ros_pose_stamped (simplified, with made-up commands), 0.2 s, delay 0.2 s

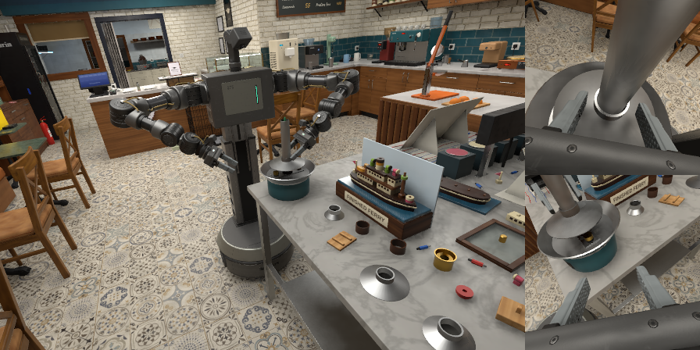R 500 -186 182, 34 75 -57, 91 -42 0, 66. L 519 77 186, 0 -81 -58, -100 -2 2, 68. Base. Camera 1598 -412 680, -85 28 -44, 35 93 -9
right_pose: {position: {x: 0.4999, y: -0.1861, z: 0.1821}, orientation: {x: -0.746, y: -0.477, z: -0.390, w: 0.252}}
right_gripper: {position: 0.0659}
left_pose: {position: {x: 0.5188, y: 0.0768, z: 0.1864}, orientation: {x: 0.637, y: -0.621, z: 0.320, w: 0.327}}
left_gripper: {position: 0.0680}
base: {forward: 0.0000, left: 0.0000, turn_left: 0.000}

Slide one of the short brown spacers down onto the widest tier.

right_pose: {position: {x: 0.4995, y: -0.1856, z: 0.1823}, orientation: {x: -0.746, y: -0.477, z: -0.390, w: 0.252}}
left_pose: {position: {x: 0.5231, y: 0.1499, z: 0.1958}, orientation: {x: 0.663, y: -0.593, z: 0.334, w: 0.312}}
left_gripper: {position: 0.0650}
base: {forward: -0.0001, left: 0.0000, turn_left: 0.000}
